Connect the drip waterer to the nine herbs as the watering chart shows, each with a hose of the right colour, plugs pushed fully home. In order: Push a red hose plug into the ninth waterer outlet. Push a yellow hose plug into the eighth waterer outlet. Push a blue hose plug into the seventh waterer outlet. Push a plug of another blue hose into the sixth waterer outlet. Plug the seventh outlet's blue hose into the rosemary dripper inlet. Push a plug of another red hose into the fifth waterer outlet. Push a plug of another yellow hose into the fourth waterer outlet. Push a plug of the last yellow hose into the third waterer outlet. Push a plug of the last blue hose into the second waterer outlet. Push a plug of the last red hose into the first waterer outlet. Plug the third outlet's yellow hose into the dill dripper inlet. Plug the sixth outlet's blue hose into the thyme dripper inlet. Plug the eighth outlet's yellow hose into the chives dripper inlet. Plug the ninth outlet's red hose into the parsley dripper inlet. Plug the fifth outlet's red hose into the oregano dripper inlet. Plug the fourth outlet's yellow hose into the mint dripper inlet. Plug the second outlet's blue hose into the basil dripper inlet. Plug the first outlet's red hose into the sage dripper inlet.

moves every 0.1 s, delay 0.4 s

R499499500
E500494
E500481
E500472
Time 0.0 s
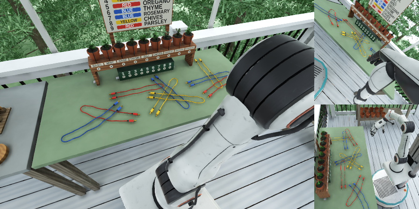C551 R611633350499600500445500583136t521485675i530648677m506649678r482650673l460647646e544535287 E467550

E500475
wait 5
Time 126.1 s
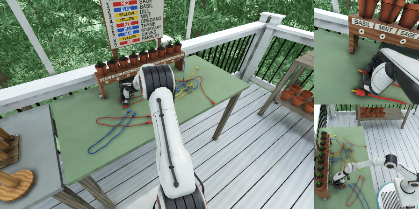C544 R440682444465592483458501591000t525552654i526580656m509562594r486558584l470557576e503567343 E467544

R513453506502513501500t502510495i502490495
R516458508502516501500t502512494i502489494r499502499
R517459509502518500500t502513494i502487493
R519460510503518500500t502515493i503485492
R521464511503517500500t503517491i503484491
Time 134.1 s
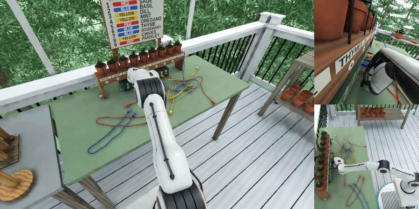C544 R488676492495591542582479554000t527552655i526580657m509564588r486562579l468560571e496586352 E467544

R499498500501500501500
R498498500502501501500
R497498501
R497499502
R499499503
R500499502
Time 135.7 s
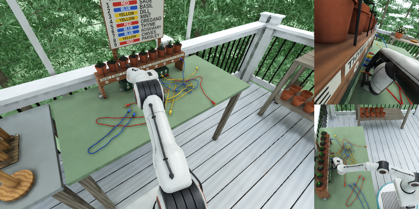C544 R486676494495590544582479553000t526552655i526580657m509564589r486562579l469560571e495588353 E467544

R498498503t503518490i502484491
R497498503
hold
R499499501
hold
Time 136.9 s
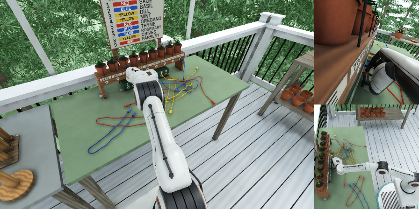C544 R486676496495590544582479553000t526552655i526580657m509564589r486562579l469560571e494590354 E467544

R507500490502499501500t499496500i499505500m500499504r500499502l500499502
R507499490502499501500t499496500m500499508r500495505l501497507
R507500491502499501500t499499500m499499508r500498506l501498505
R506500491501499502500m499500509r500498510l501498508
R503499494501499501500m500499507
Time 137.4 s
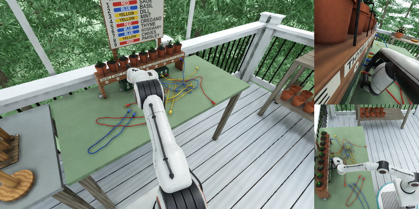C544 R486677495494589545582479553002t526550655i526582657m509564589r486562579l469560571e495587353 E467544

Rm500499505r500499507l501499505
Rm500500503r500500503
Ri500499499m500500502r500500502l501500502
hold
Rm500500501
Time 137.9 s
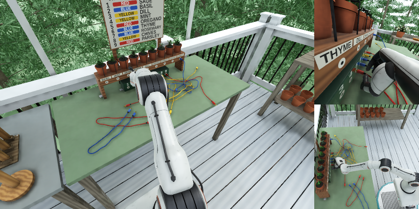C544 R490677490491587548582479554006t525547655i525587657m509562602r486557590l469556582e498581350 E467544

hold
R500498499
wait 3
Rt500504499i501496500
Rt500505499i501495500
Rt500504500i501495500
Rt500503500i500495500
Rt500502500i500495500
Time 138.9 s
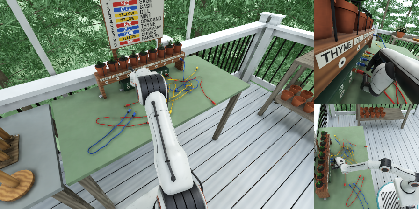C544 R490677490491587548582479554006t525547655i525587656m509561605r486557594l470556585e498580350 E467544

Rt499503500i500495500
Rt500504500i501495500
Rt500504500i501495500
Rt500504500i501495499
R499499501t500503498i500496498
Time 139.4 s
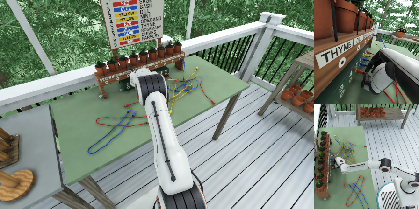C544 R490677490491587548582479554000t525553655i526578657m509561605r486557594l470556585e498580350 E467544

R497498503t501505497i501494497m500500497r500500497l500500497
R494497504t501506497m500500496r500500496l500500496
R492496504t502507497i501493496m500500495r500500496
R489495506t502508497m500500495r500500496l501501497
R488496507t502508496i501492495m500500496r500501496l501501497
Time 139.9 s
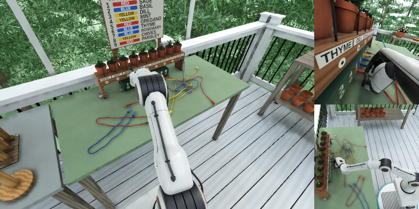C544 R489677491491587548582479554000t523555655i526575658m509561605r486557594l470556584e497581351 E467544

R489497507t502509496i502491495m500500496r500501496l501501497
R491497507i502490495m500501497r500501497l500501497
R491498507t502509496i502489495m500501497r499501497
R492499507
Rt502511495i502488494m500501497r500501498l500501498
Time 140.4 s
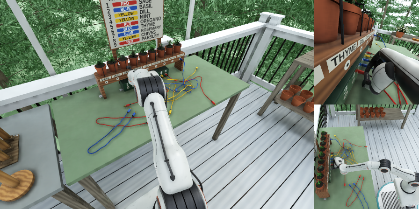C544 R487676492491588548582479553000t523555655i526576657m509562598r486557587l470557579e496583352 E467544

Rt503511495r500502498
Rt503512494i503487493m500501498r500502497l500501498
hold
R492499505t503511494m500500499
R496498502t501505497i500495496m500499503r500499502l501499502
R499498499t500495499i498505498m499498510r500499506l501497507
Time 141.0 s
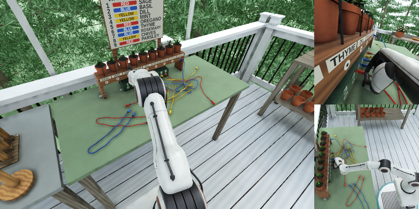C544 R487676493491587548582479553000t523555655i526576657m509564592r486559582l469559575e496584352 E467544

R500498498t500489500i498512499m499499512r500497511l501497510
R500493498499496500500t500488501i498513500m500500509
R501479495499486501500t500494501m500499504r500499506l501499503
R504466492499478502500i499502500m500500502l500500502
R509462487498475502500l500500501
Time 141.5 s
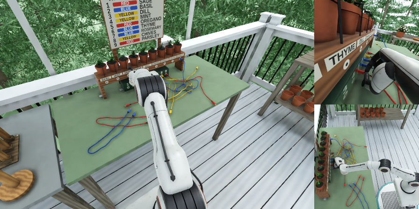C544 R488676492491587548582479554000t524555654i527577656m509562596r486559584l469557576e497582351 E467544

R510468485497477501500
R507475490498483501500
R503482496499489501500
R501488499499492501500
R501489500500493501500
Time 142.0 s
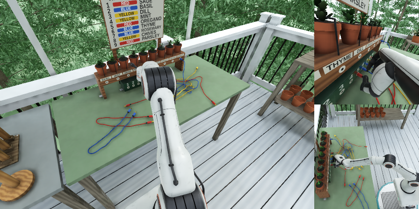C544 R488665489477588542564481575010t524544655i525590656m509562605r486557594l469555585e505568344 E467544

R500488500500494501500
R500488500499494501500
R500489501499494500500
R500489500500494500500
R500488499500493501500
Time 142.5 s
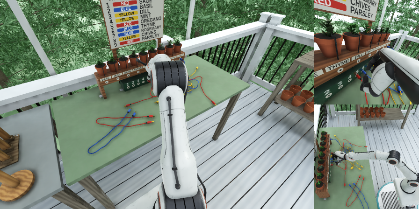C544 R490656487468588534546484587010t524544655i525590656m509562605r486557594l469555585e512563341 E467544

R502487498499492500500
R502486497499492500500
R502485497500491501500
R502486497500490501500
R503486497499490501500
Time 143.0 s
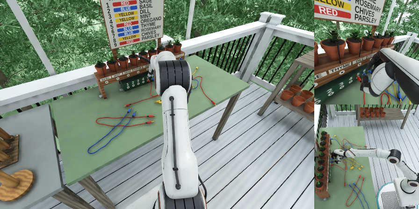C544 R489650487464589529536485592010t524544655i525590656m509562605r486557594l469555585e514562340 E467544

R504487494499490501500
R509491485499486500500
R515494478498483500500
R518496474498481501500
R521498470498477501500
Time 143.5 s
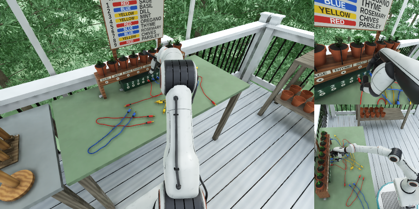C544 R490644486460589522522486597010t524544655i525590656m509562605r486557594l469555585e518561340 E467544

R524501465497474500500
R525505464496473500500
R523510464496472500500
R522516465496472499500
R522520466496472499500
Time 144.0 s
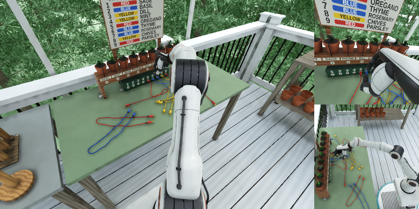C544 R498640474455589505487488598010t524544655i525590656m509562605r486557594l469555585e526561339 E467544

R521523467496473499500
R521525467496472498500
R520525467496472498500
R519525467496472498500
R519526467496472497500
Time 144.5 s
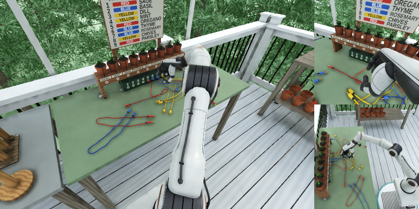C544 R510646454461590480440492580010t524544655i525590656m509562605r486557594l469555585e536569345 E467544

R517529470496474497500
R512537477496478497500
R507537485497484498500
R503522491497492498500
R501507495
